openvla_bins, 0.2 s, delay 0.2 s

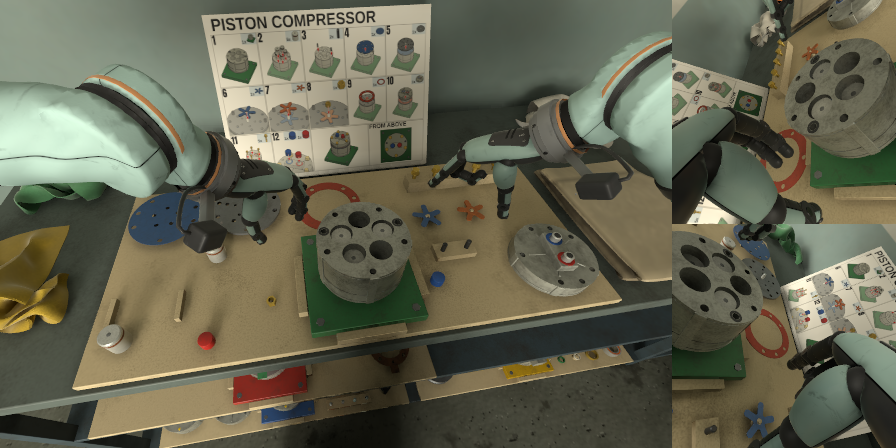R 180 -38 426, -1 62 78, -81 -46 36, 61, tips 13 -10 103, 13 89 104, 6 36 62. L -73 0 399, 0 63 78, -71 55 -44, 44, tips 13 -11 105, 18 -68 106, 3 -68 105. Base. Head -1 37. Camera 460, 0 -63 -78

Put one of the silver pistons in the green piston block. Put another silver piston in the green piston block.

128 128 128 128 128 128 193 128 128 128 128 128 128 128 128 128 99 132 148 128 123 120 143 128 128 128 128 128 128 128 128 128 128 128 128 128 128
